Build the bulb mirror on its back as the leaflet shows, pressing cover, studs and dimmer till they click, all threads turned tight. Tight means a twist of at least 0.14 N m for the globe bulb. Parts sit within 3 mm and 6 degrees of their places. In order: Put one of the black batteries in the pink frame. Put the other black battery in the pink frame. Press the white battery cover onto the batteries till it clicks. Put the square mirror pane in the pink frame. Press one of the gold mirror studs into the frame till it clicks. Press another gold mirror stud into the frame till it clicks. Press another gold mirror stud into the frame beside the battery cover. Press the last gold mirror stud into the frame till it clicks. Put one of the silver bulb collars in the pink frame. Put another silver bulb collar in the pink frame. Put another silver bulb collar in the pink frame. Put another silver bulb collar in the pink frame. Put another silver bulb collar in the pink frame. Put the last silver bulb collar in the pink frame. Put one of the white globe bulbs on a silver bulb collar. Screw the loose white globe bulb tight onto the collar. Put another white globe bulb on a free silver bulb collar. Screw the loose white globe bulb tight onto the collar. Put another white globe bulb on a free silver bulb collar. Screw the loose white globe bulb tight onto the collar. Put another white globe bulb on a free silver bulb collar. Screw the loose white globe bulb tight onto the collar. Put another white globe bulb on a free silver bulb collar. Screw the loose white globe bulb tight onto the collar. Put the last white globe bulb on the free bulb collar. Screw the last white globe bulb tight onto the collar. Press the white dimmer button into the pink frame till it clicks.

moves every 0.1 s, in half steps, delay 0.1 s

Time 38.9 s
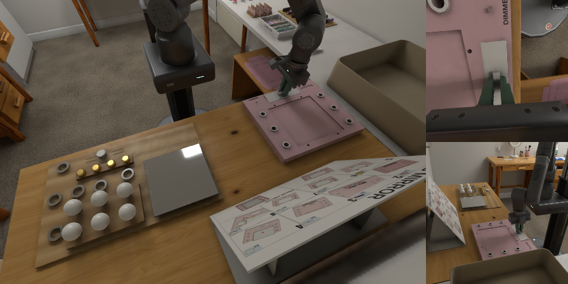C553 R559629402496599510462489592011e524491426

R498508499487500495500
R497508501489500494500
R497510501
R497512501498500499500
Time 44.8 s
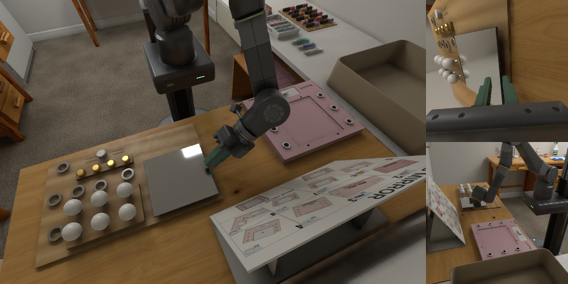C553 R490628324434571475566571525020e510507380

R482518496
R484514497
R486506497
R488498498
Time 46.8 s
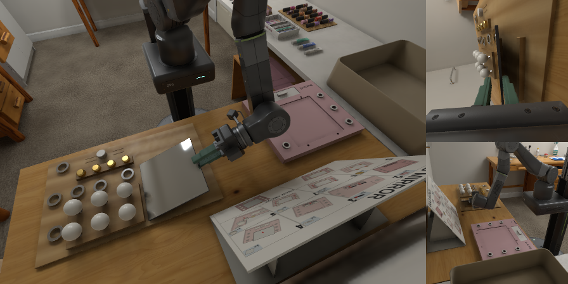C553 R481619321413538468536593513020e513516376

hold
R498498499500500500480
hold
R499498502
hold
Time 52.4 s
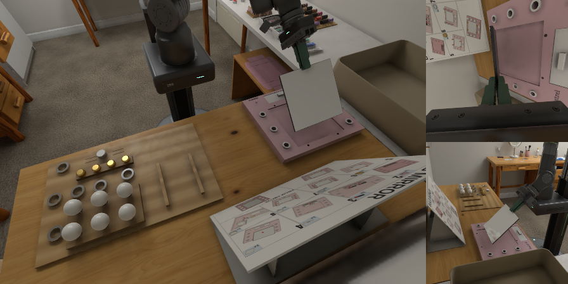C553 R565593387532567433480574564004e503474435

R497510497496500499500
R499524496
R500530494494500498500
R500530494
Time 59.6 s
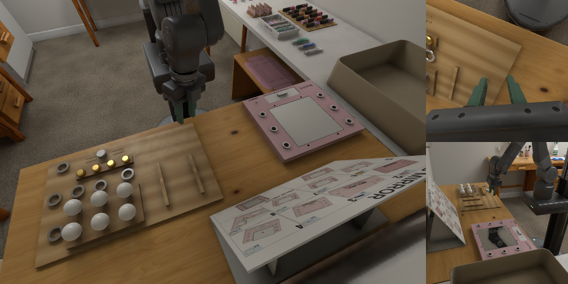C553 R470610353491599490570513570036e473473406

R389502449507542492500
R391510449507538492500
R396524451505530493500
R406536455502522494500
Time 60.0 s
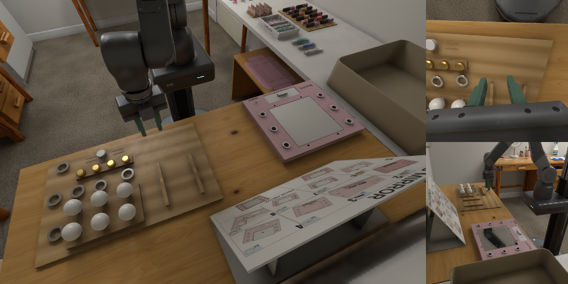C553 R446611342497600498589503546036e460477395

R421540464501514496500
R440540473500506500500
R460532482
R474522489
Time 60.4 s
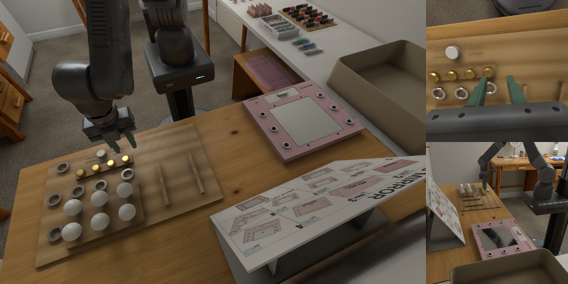C553 R429620333501600500594499535036e449486383

R489510496
hold
hold
hold
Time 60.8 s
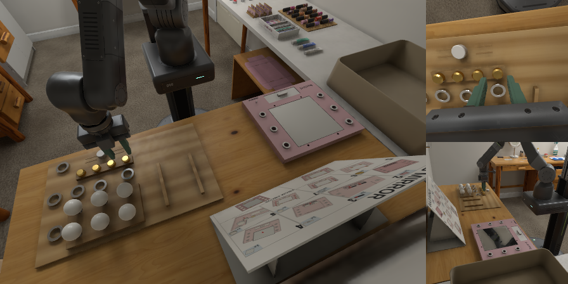C553 R425623331500600500594500535036e447488379

hold
hold
R502498505
hold
R503498503
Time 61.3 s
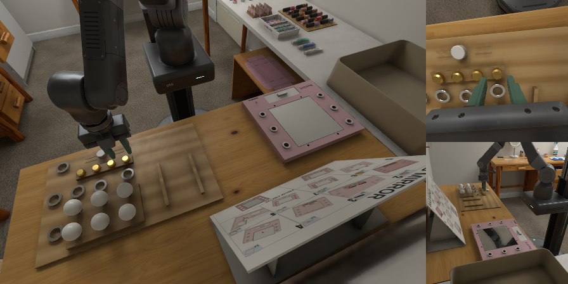C553 R425623332500600500594500535036e447488380

hold
hold
R499514502
R499530502
R499538502
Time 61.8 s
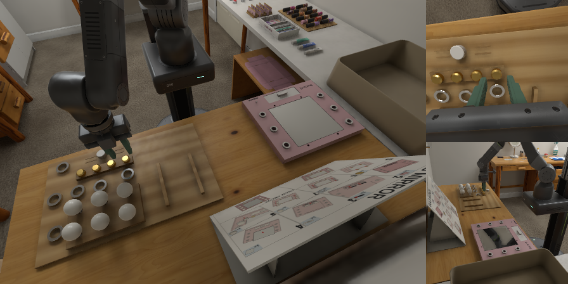C553 R426625332500600500594500535036e447489379

R499534502
R499522502
R501508503
hold
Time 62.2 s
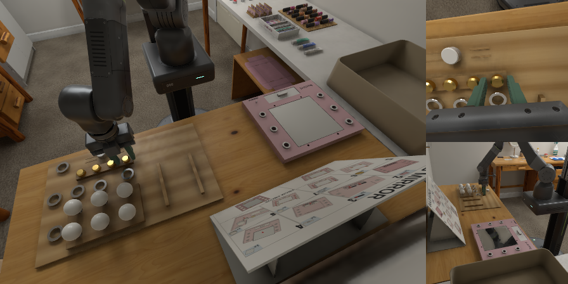C553 R425632332500600500594500535036e447493374

R501500503
R501500503500500500464
hold
hold
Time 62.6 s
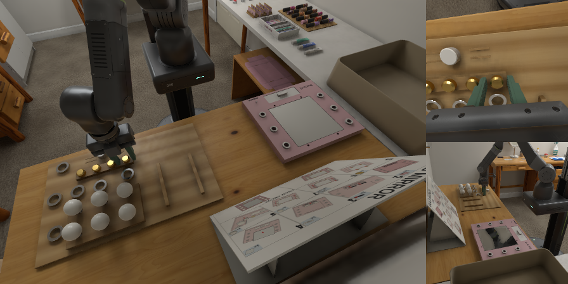C553 R425632332500600500594500535036e447494374

hold
hold
hold
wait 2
R499480502
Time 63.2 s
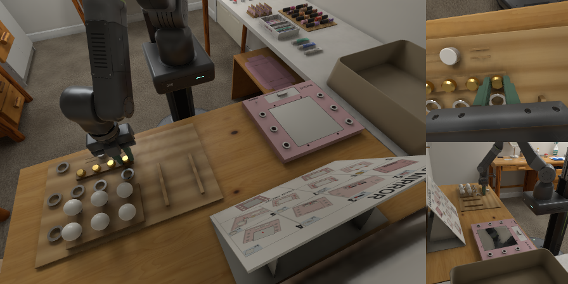C553 R425632332500600500594500535022e447494374

R501462503
R509442503
R524432504
R560442510
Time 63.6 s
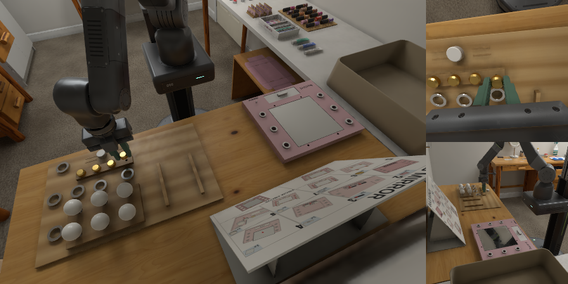C553 R426625332500600500594500535022e448489379

R597464514
R617476517
R621482518
R618488520
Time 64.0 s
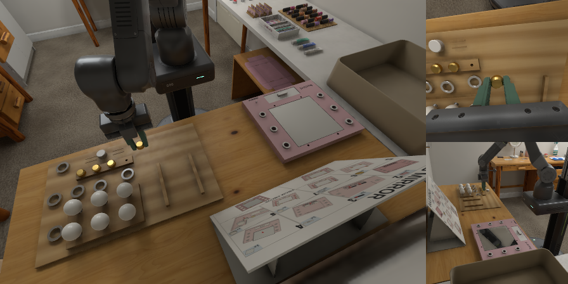C553 R445616334499600500594501535022e459482387

R619492518
R621494518501498498500
R621498518
R619500518
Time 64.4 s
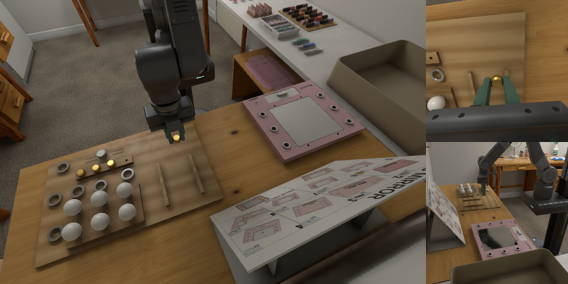C553 R471614338499600500593501536022e472480392

R619500518
R621498518
R621498518
R619500518
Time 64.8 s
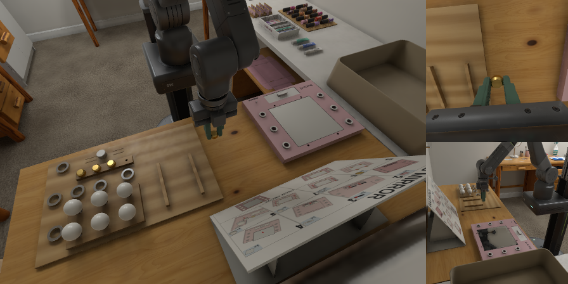C553 R498614341499600500593501536022e486482396

R619500518501498498500
R619498518
R619498518
R617500517
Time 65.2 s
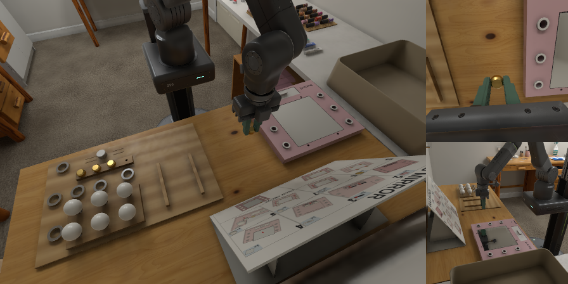C553 R524614345499600500593500537022e499485399

R617500517
R617498517498498499500
R619498518
R619498518
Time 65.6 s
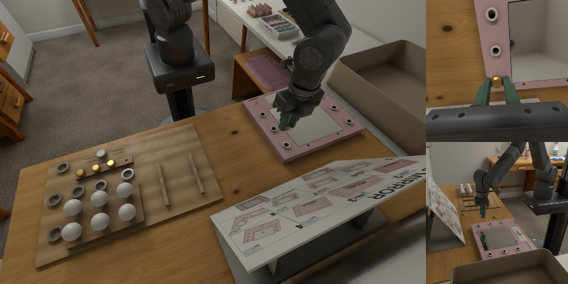C553 R551614348499600500593501537022e512491402

R617498517501500498500
R613500516
R607504516
R588516514
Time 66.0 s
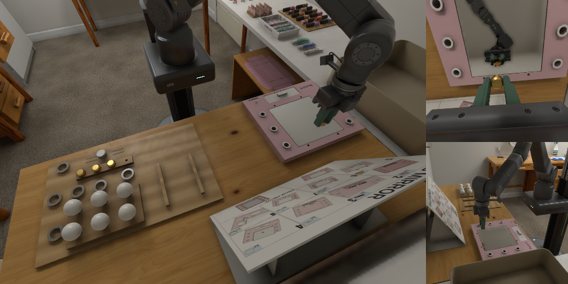C553 R577614351499600500593501537022e525501405

R568524511
R544524507501498498500
R527518503
R512508502
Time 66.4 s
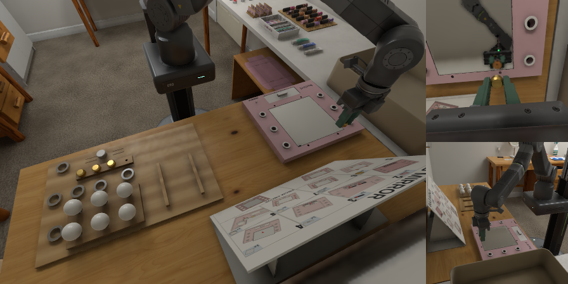C553 R594619354499600500593501538022e534511405

hold
hold
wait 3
R496498501
R494498500
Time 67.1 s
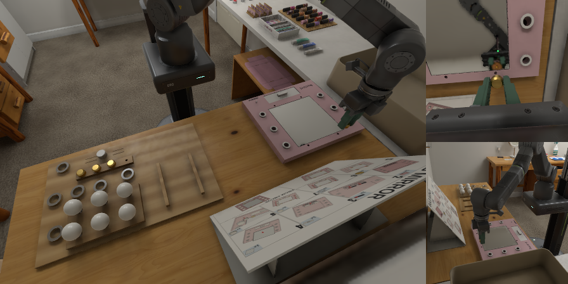C553 R595620354500600500592500538022e535513405

hold
hold
hold
R497512501
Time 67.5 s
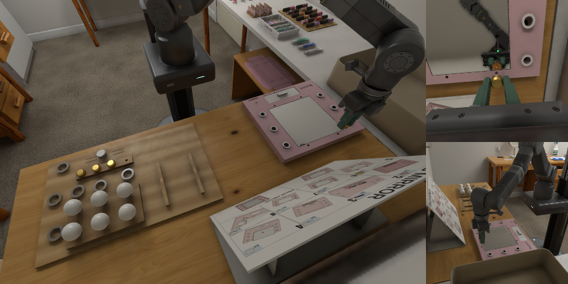C553 R595620354500600500592500538022e535512405

R497524501
R496530499
R496526499
R497518501
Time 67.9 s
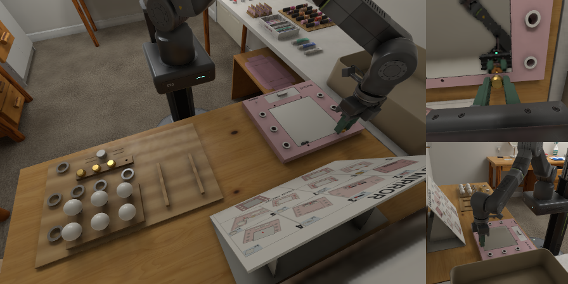C553 R595626353500600500592500538022e536515404

R497510501
R497506501
R497506501
R497506501
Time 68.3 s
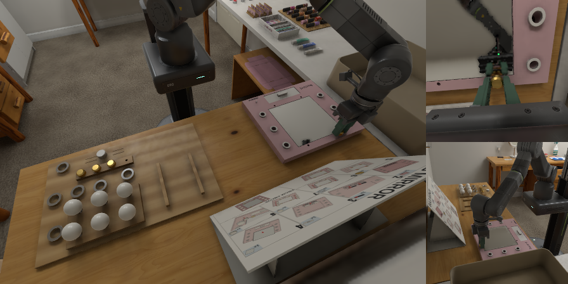C553 R595629353500600500592500538022e537517404

R497508501
R497508501
R497512501
R497516501
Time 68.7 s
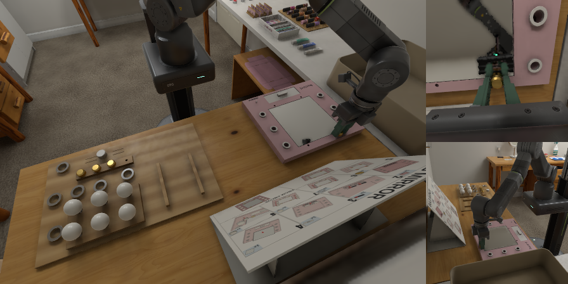C553 R595630353500600500592500538022e538517403

R497520501
hold
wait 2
R497512501
R496504501
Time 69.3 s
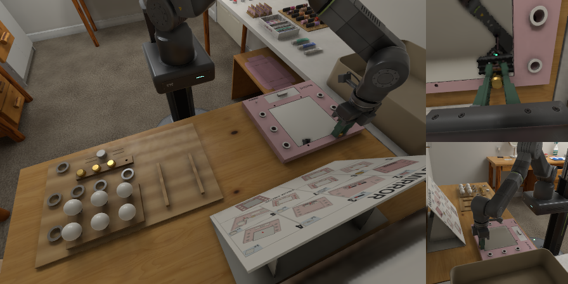C553 R595630353500600500592500538022e538518403

R496498499
R496494499
hold
hold
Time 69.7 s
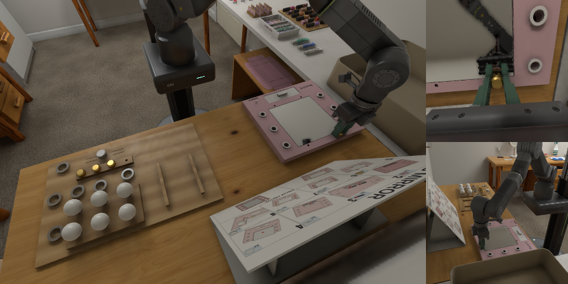C553 R595630353500600500592500538022e538517403

hold
R497498501500500500514
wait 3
R498494499
R498480499
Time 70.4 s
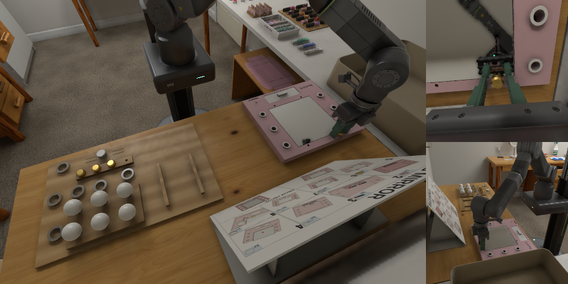C553 R595630353500600500592500538036e538517403

R492464499
R469456498
R443456493
R414464487
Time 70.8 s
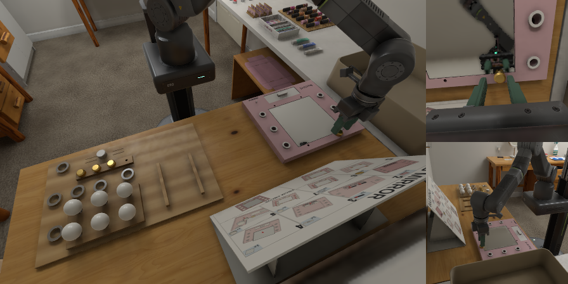C553 R592624353500600500592500538036e535513404

R389476485500502500500
R377484483
R377488483
R377492483
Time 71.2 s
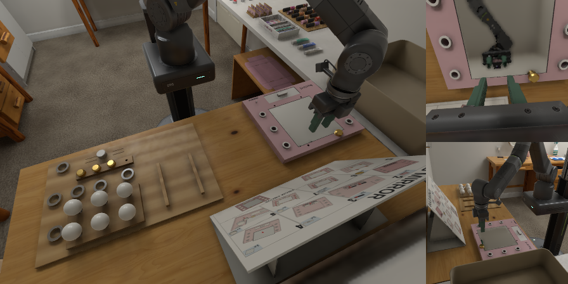C553 R570618350500600500593500537036e522499402

R376494485
R374496484
R375498482499502502500
R377498483
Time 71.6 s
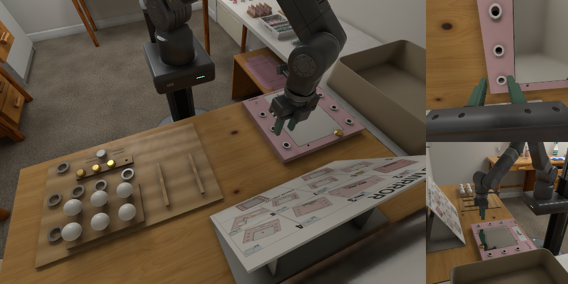C553 R543617346501600500593499537036e508491400

R377498483
R377498483
R377500483
R377500483
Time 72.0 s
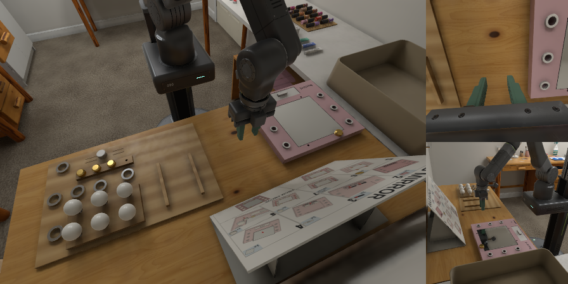C553 R515617342500600500593500537036e495485396

R377500483
R377498483
R377498483499502502500
R377498483
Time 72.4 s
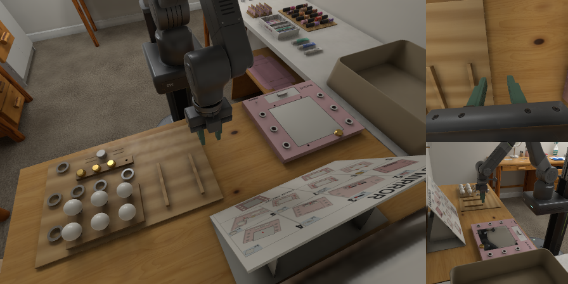C553 R488617338500600500593500537036e481483392

R377498483
R378498481
R378500481
R379500482500502500500
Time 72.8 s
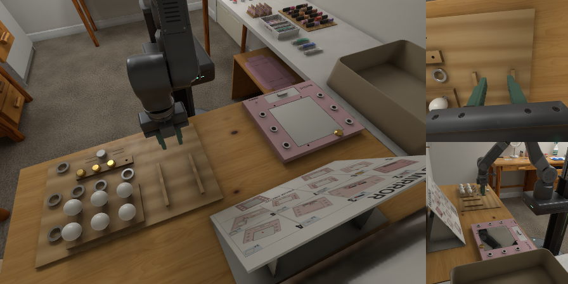C553 R461617334500600500593500536036e467483388

R379500483
R381500484
R387504484
R405514488
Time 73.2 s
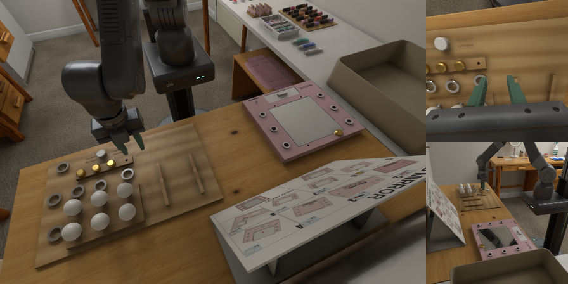C553 R434617331501600500594499535036e452485384

R425524491
R449524493
R472520497
R487510500
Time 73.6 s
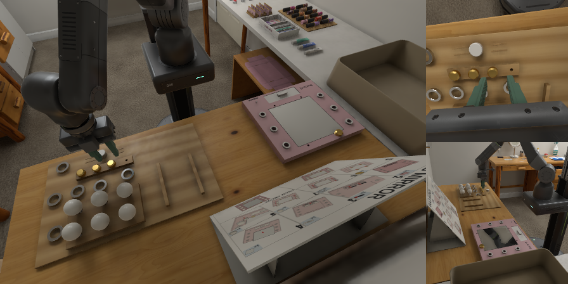C553 R416622328501600500594499535036e442490379

hold
hold
hold
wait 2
R505498504
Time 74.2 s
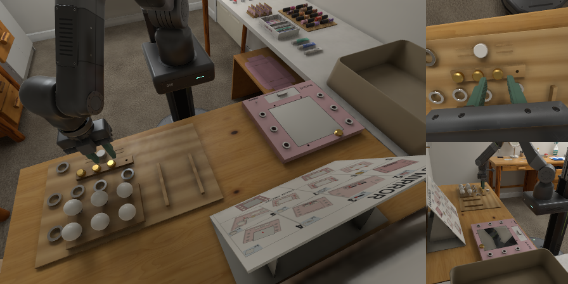C553 R415623328500600500594500535036e441491378

hold
R504498501
hold
hold
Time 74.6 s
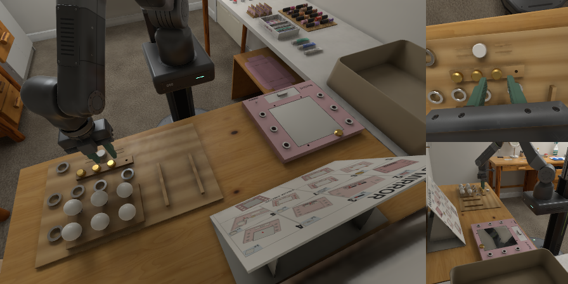C553 R415623328500600500594500535036e442491378

R501514503
R501530503
R501538503
R499534502
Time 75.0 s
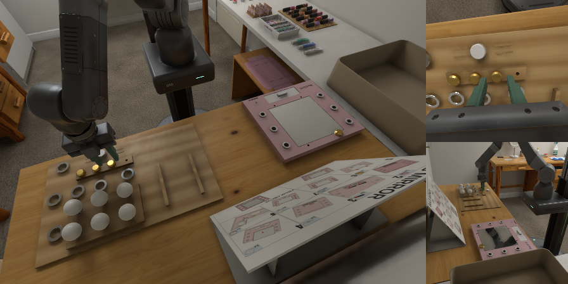C553 R415628328500600500594500535036e441493375

R499522502
R501508503
hold
hold
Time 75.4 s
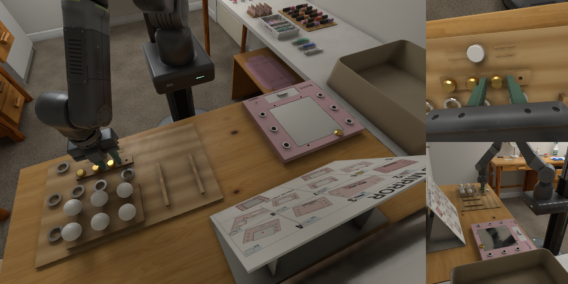C553 R415632328500600500594500535036e440496372

R499498502500500500464
hold
hold
hold
hold
